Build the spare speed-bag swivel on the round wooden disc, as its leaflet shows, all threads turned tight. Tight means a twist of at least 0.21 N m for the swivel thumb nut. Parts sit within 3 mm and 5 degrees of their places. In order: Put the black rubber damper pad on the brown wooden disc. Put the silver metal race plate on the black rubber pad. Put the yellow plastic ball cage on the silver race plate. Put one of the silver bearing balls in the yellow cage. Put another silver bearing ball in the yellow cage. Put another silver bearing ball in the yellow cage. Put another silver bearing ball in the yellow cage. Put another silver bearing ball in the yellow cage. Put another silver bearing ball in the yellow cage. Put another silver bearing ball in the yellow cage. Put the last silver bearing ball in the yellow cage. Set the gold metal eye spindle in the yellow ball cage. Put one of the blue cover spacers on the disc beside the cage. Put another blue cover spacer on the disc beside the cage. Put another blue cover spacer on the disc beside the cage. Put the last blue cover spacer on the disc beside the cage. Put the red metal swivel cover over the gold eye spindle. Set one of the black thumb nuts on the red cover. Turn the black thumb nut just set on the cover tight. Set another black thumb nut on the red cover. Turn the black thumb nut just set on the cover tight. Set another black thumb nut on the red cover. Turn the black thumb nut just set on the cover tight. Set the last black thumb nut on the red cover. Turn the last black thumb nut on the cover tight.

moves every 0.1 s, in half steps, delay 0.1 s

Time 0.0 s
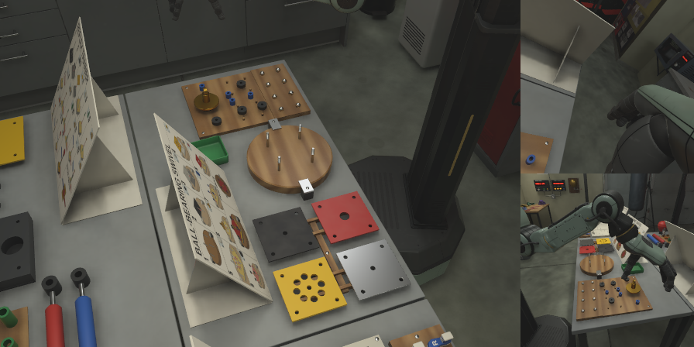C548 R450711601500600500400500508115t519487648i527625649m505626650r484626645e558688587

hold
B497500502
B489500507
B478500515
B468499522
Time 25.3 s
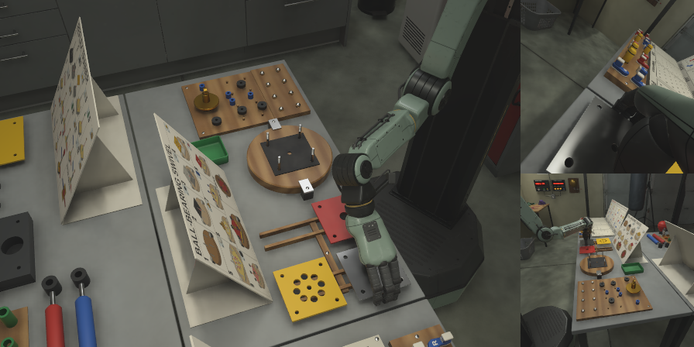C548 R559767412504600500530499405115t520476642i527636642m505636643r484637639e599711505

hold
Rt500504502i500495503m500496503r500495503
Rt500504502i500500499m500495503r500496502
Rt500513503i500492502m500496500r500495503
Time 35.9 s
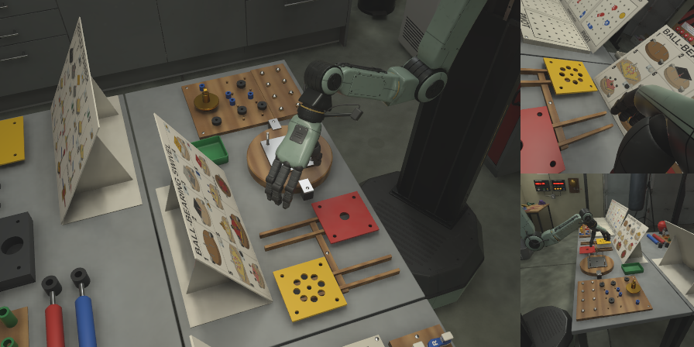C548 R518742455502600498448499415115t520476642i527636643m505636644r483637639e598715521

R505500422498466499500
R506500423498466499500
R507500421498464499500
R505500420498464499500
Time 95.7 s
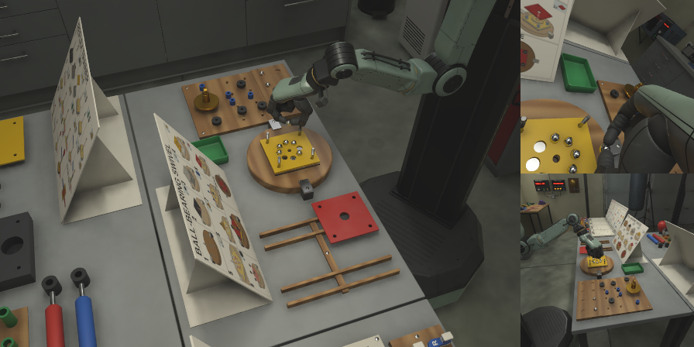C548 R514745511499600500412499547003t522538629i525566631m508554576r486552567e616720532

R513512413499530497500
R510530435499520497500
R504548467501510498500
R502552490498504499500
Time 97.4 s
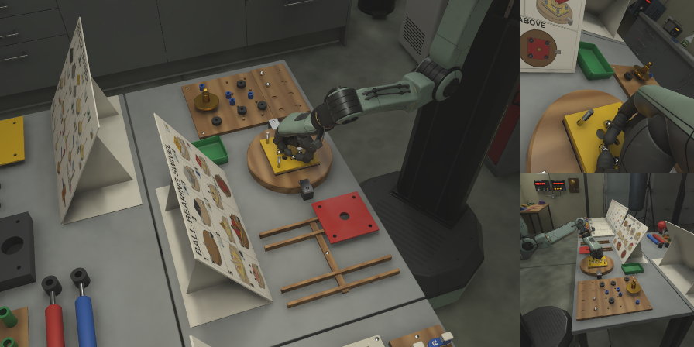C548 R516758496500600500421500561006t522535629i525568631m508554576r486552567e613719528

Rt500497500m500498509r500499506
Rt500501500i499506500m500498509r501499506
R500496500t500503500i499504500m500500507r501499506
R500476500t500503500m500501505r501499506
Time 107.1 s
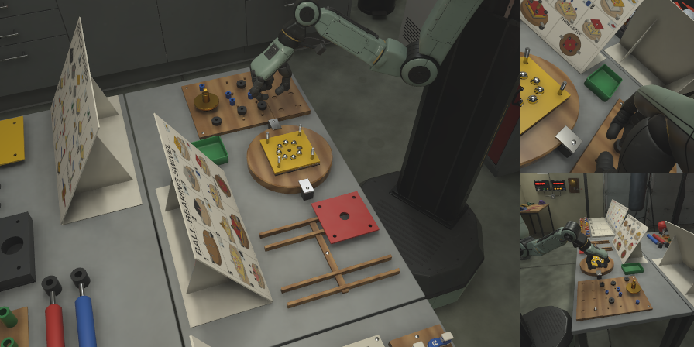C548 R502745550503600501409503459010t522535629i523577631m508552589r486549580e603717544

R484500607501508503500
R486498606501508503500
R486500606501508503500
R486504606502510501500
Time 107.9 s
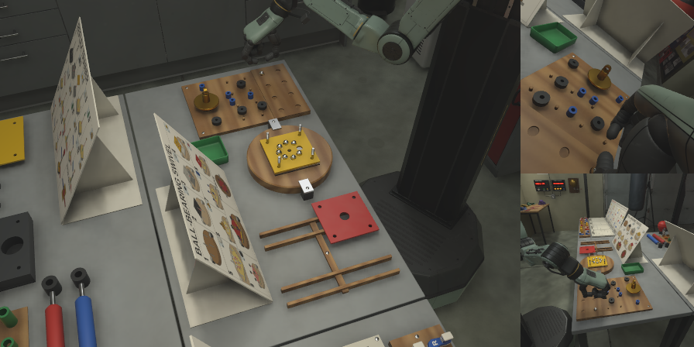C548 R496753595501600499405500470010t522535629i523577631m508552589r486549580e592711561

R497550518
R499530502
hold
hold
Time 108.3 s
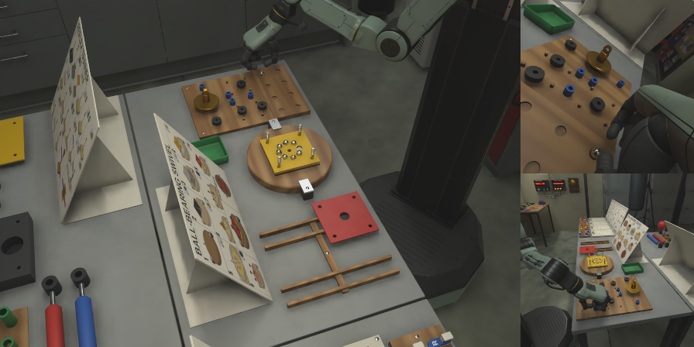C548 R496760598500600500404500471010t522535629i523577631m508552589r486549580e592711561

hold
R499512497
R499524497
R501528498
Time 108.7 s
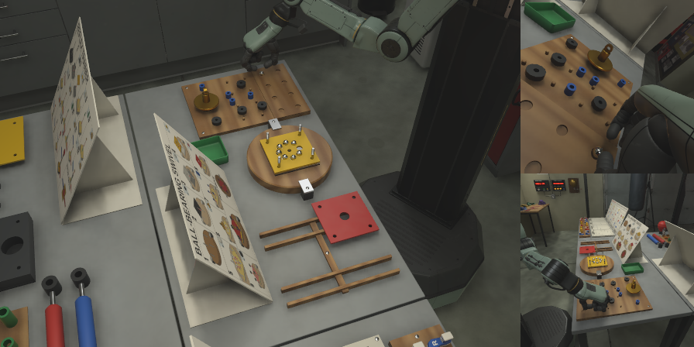C548 R495763598500600500404500471010t522535629i523577631m508552589r486549580e592711561

R501524498
R501514498
hold
hold
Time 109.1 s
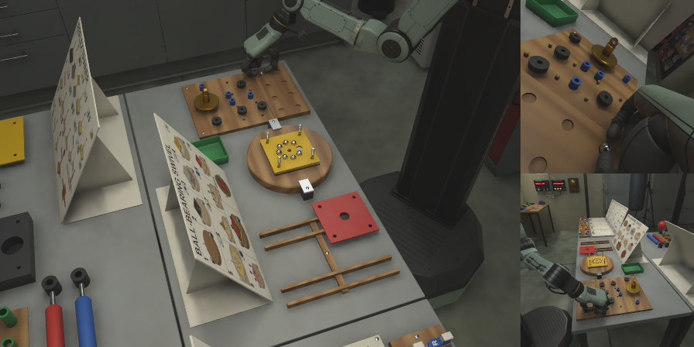C548 R496766597500600500404500471010t522535629i523577631m508552589r486549580e593712561

hold
Rt500503500i500496500
Rt500505500i500495500
Ri501495500
Ri501494500
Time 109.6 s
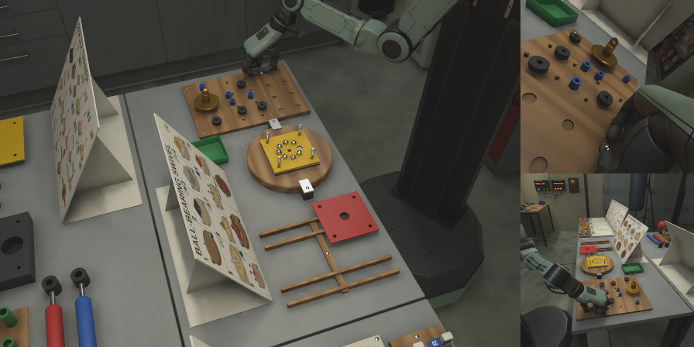C548 R496766597500600500404500471004t522539629i524573631m508552589r486549580e593712561

Rt500497500i501494500
Ri500494500
R500502500t500499499i500499499
Rt500503498i500499498m500500499r500500499
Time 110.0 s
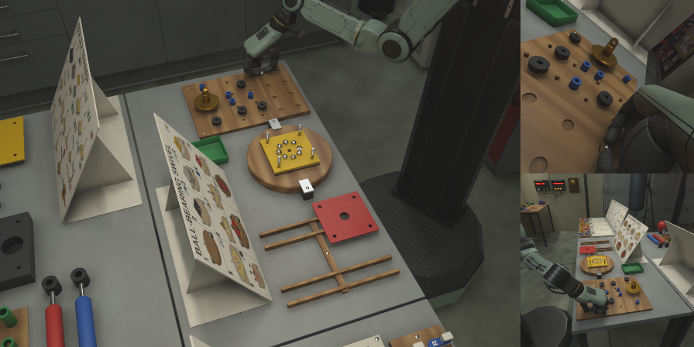C548 R496766597500600500404500471004t522536629i525567631m508552589r486549580e593712561

Rt501506498i501497497m500500496r500500496
Rt501506498i501495497
R500490500m500500496r500500496
R500474500t501506498i501495498m500500496r500500497
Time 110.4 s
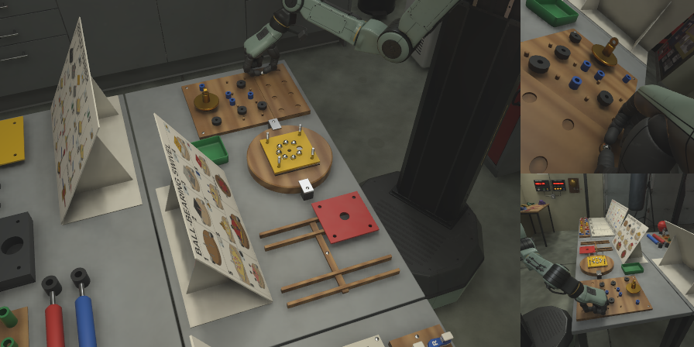C548 R496765597500600500404500471002t522538628i525567630m508552586r486549576e593712561

R500450494m500500496r500500497
R505426483i501494498m500500496r500501497
R512422459t500506498m500500496r500501497
R518436432
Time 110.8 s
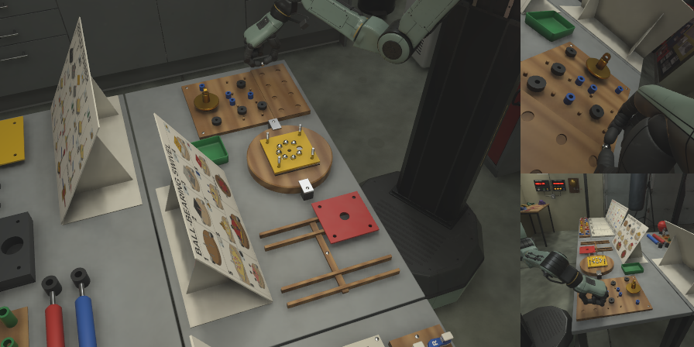C548 R497751593500600500404500471002t522539628i525567631m508552580r486550572e594713559

R523458413m500500497r500501497
R527480403m500501497r500501497
R527494399
R527500397498500499500
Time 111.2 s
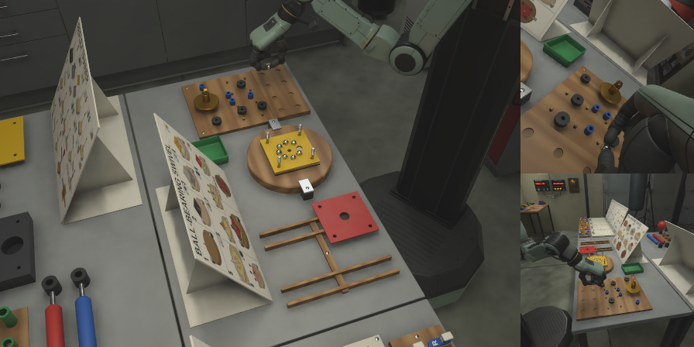C548 R502745572500600501404500471002t522539629i525567631m508553577r486551568e602717549

R527500397
R527500399
R527500399
R529500399
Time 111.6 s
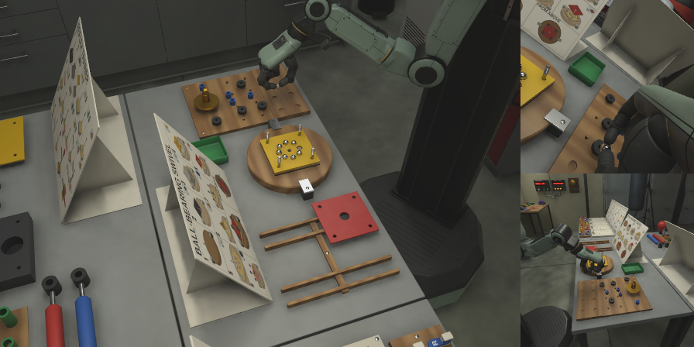C548 R508745549500600501404500471002t522539629i525567631m508553576r486551568e613719540

R529500399
R527502399
R527502399
R529500399
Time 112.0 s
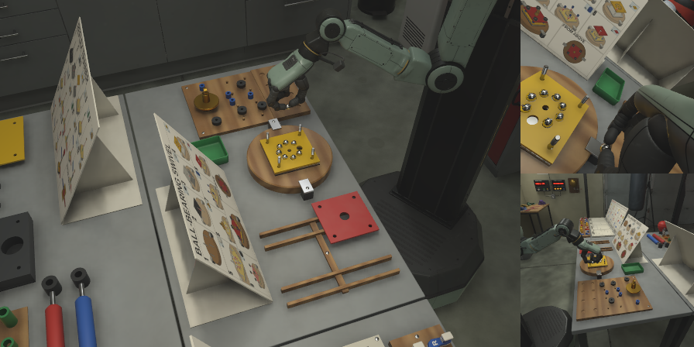C548 R514745526500600501404500471002t522539629i525567631m508553576r486551568e621720537

R527502403
R524510411
R517526434
R508546464
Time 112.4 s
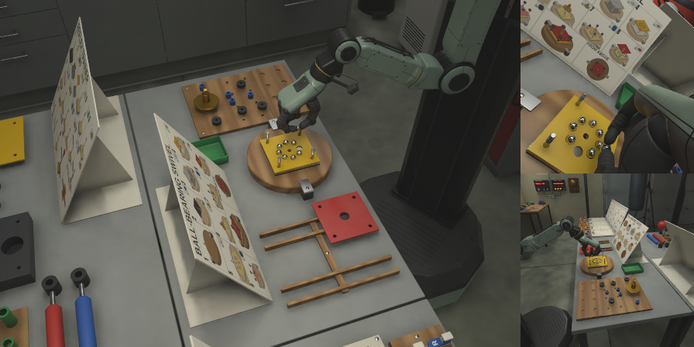C548 R519748507500600501404500471002t522539629i525567631m508553576r486551568e626720536

R503552486
R503548497
R502532501
R499514502
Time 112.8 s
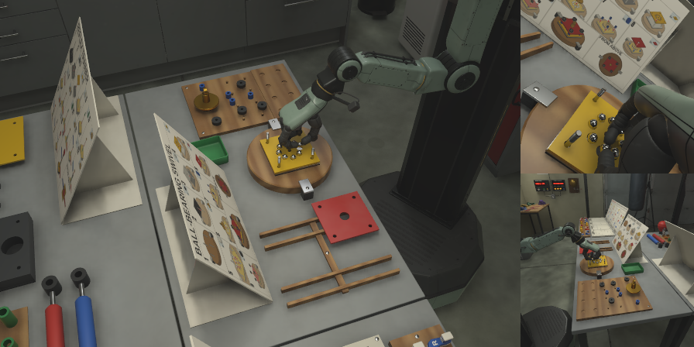C548 R520758505500600500404500471002t522539629i525567631m508553576r486551568e629720537

hold
hold
Rt501505498i501495497r500501499
Rt500502499i500498499r500501500
Rt500499500i500501500r500499500
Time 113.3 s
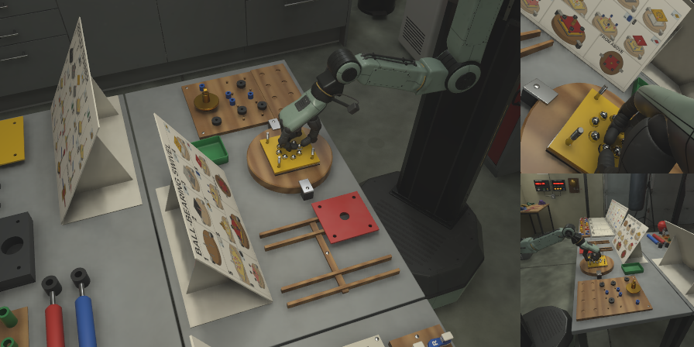C548 R520758505500600500404500471002t522539629i525567631m508553576r486551568e629720537

Rr500499501
Rt500498500i500501500
Rt500497500i499506500m500499504r500499504
Rt500494501i499509500m500499508r500499506
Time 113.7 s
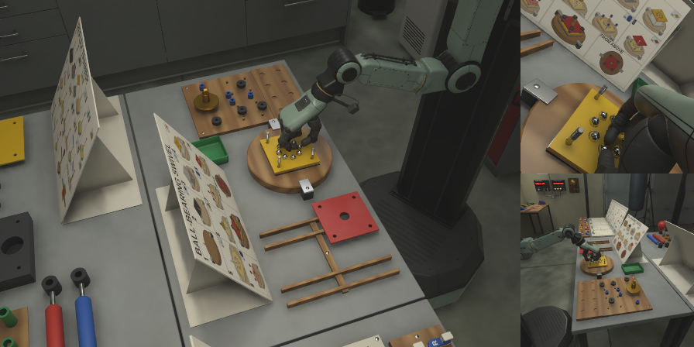C548 R520758505500600500404500471004t522538628i525568631m508553576r486550568e629720537

Rt500496500m500498509r500498508
Rt500499500m500500508r500499507
Rt500502500m500500505r500499505
R500498500m500501503r500500503
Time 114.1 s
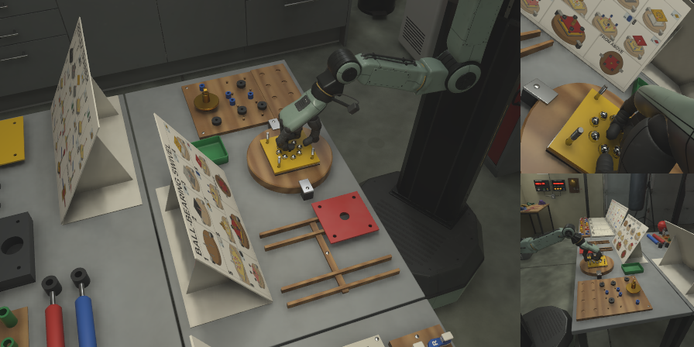C548 R520758505500600500404500471011t522534629i524577631m508552587r486548577e629720537

R500486500
R500468500m500500501
R500448500m500500501
R500436500
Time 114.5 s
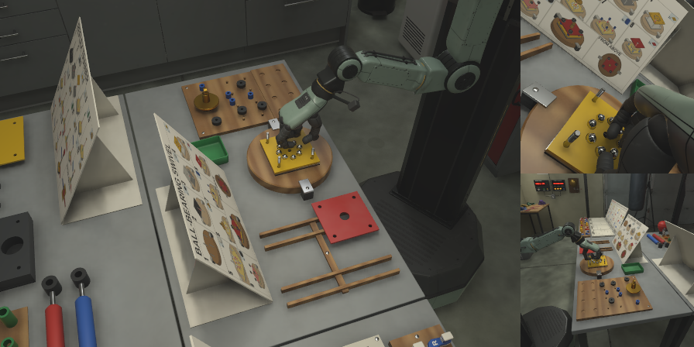C548 R520753505500600500404500471010t522535629i524577631m508552589r486548579e627720537

R500446500
R500462500
R500480500
hold
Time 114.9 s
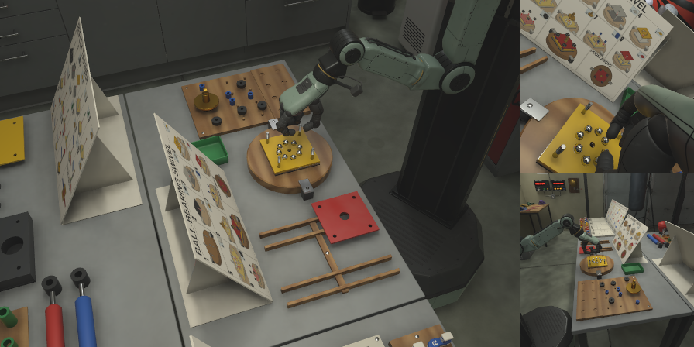C548 R520743505500600500404500471010t522535629i524577631m508552589r486548579e624720536

hold
hold
Rt501499501i499502502m500500501
Rt501493509i499511512m499501514
Rt501478519i499527519m498515539
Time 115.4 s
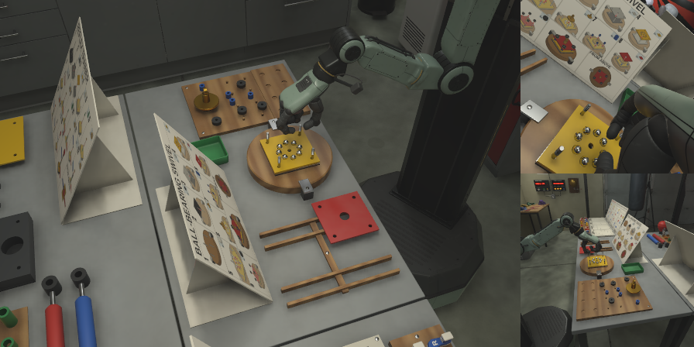C548 R520742505500600500404500471013t523534631i523581635m508552593r486548579e624720536

Rt499462518i502539515m499550555
Rt498463510i505532506m501567544
Rt498475501i507519499m502550520
Rt498488498i506508498m502527502
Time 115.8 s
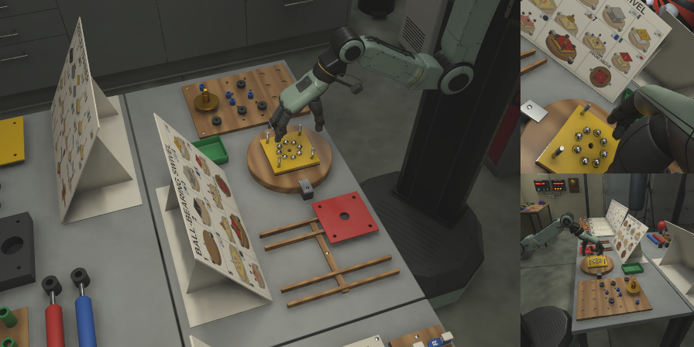C548 R520742505500600500404500471106t521492649i527623650m507613650r486548579e624720536

Rt498495498i504503499m501513499
Rt499497499m500509500
hold
hold
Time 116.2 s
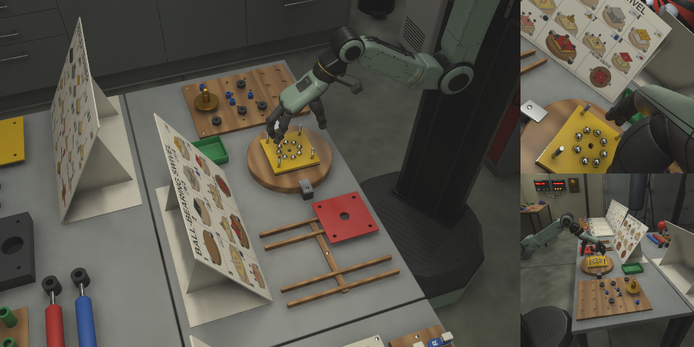C548 R520742505500600500404500471115t519487647i531622650m508626650r486548579e624720536

R482500514t500508501i500498500m500495500
R460500532t500512501i500495500m500491500
R438498549t500514501i500493499m500489500
R424498563t500512500i501495498m500489500
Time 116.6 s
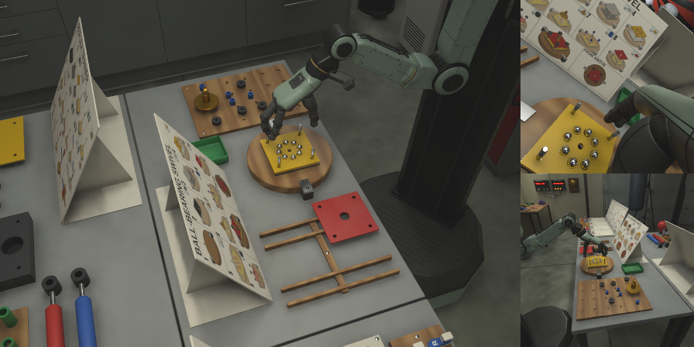C548 R512742512500600500404500471099t520498649i530615652m508618650r486548579e617720535

R417498569t500511500m500489500
R415498570t500511500i500496499m500489500
R417498569t500511500i500493500m500489500
R417498569t500511500i500490500m500489500
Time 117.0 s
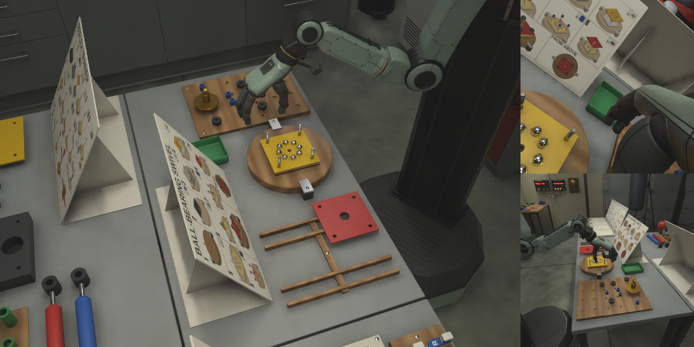C548 R493742527501600499404501471075t520512649i531608650m508604650r486548579e600717538

R415496570t500510500i500489500m500489500
R415496570t500510500i500490500m500489500
R415498568t500508500i500490500m500489500
R418498567t500508500i500489500m500490500
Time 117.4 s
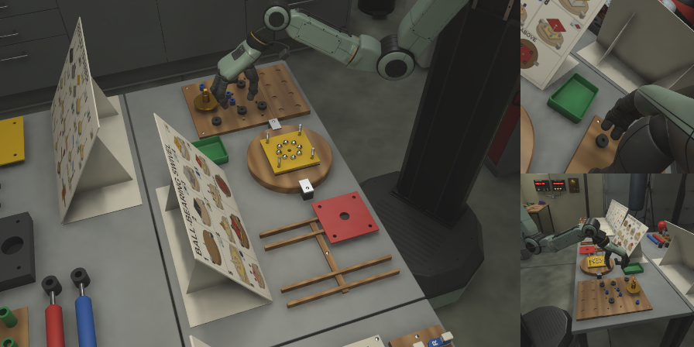C548 R474742543501600499404501471050t520524649i531595650m508590650r486548579e582710544

R418498567t500501500i500489500m500495500
R419498565t500502500i500495500m500497500
R434500554t500498500i500499500m501500500
R456500536t500503500i500499500m500498500r500500499
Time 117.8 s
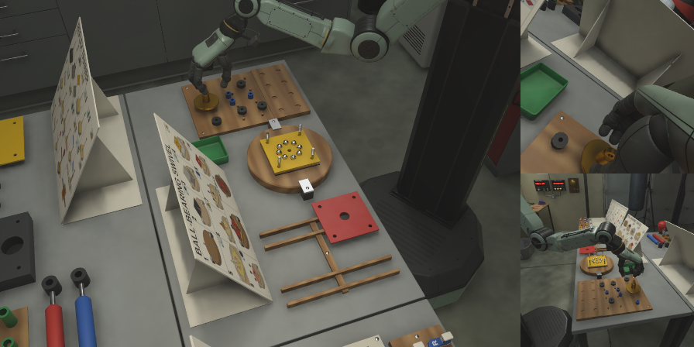C548 R457742557501600499404501471040t520526649i531586650m508584650r486548579e566700551

R478500517t500501500i500498500m500499500r500500501
Ri500499500
Rt500505499i500497499m500498499r500500499
Rt500501500i500499500m500501500r500500499
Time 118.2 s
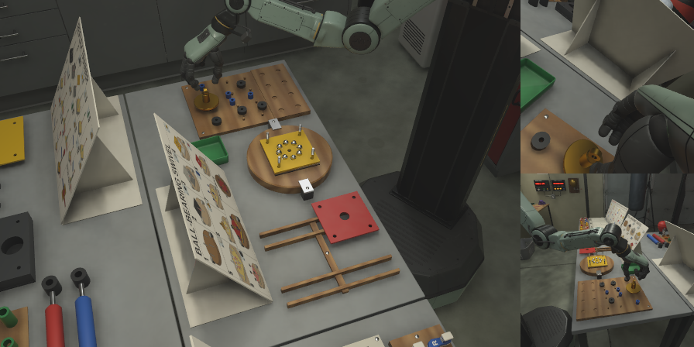C548 R454742560500600500404500471036t520528649i531584650m508583649r486548580e564698552

Rm500501500r501500500
Rr500500501
R498506499
R496518499
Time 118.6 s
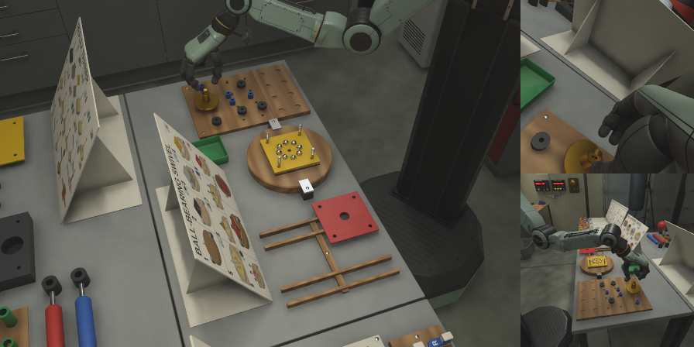C548 R454742560500600500404500471036t520529649i531584650m508584649r487548580e564698552

R496532499
R497544501
R498546499
R500536500
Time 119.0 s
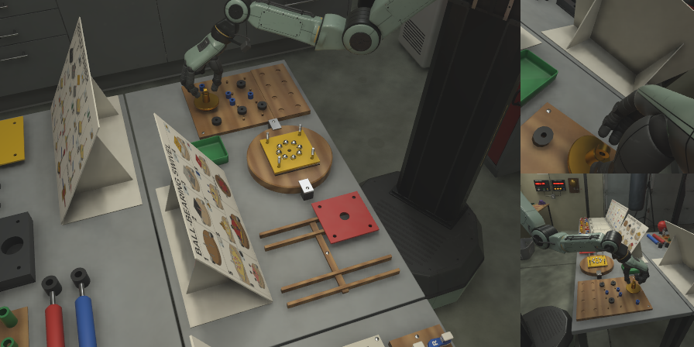C548 R453751560500600500404500471036t520529649i531584650m508584649r486548580e564698552

R500522500
hold
hold
hold
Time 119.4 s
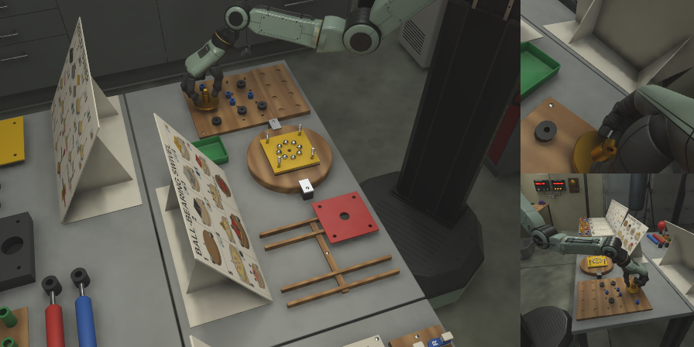C548 R453754560500600500404500471036t520529649i531584650m508584649r486548580e564698552

hold
Rt500504500i500496500m500497500
Rt500505500i500495500m500496500
Rt500505500i500495500m500496500
Rt500505500i500495500m500496500
Rt500504500i500495500m500496500
